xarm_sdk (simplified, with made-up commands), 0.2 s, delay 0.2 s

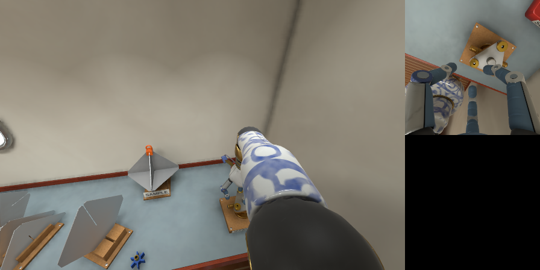R 410 89 171, 0 0 -100, 28 -96 0, 54, tips 0 -42 147, 27 16 147, -27 16 147. Base. Camera 28 166 669, 83 13 -54, 16 -99 0
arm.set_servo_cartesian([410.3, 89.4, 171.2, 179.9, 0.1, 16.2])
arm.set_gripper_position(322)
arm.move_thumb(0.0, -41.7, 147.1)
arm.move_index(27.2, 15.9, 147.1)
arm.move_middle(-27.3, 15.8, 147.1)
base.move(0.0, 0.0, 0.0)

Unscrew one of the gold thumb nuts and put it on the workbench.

arm.set_servo_cartesian([411.1, 85.5, 154.7, 180.0, -0.2, -32.9])
arm.set_gripper_position(202)
arm.move_thumb(0.0, -31.5, 145.9)
arm.move_index(20.3, 11.4, 144.8)
arm.move_middle(-19.9, 11.8, 144.8)
base.move(-0.1, 0.0, 0.0)
